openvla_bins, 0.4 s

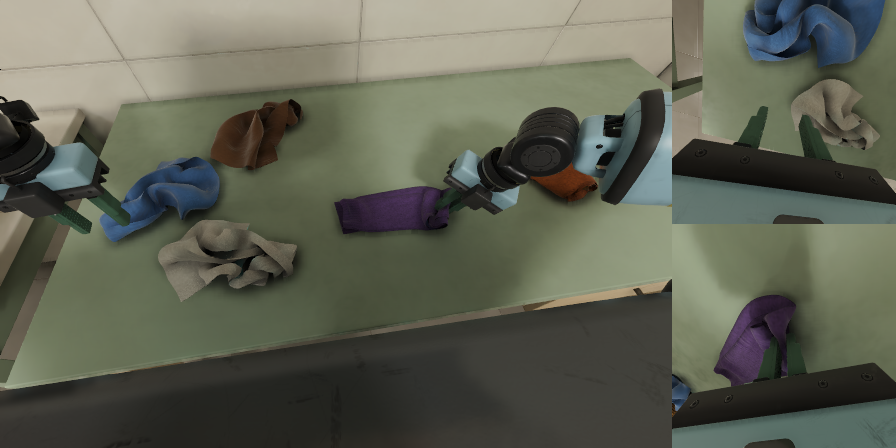R 221 -36 559, -30 36 88, 84 53 7, 9. L -350 -5 412, 0 53 85, 97 -21 13, 45. Base. Head -8 58. Camera 1280, 0 -53 -85

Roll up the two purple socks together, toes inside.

124 122 120 110 154 103 10 128 128 128 128 128 128 104 128 128 128 128 128
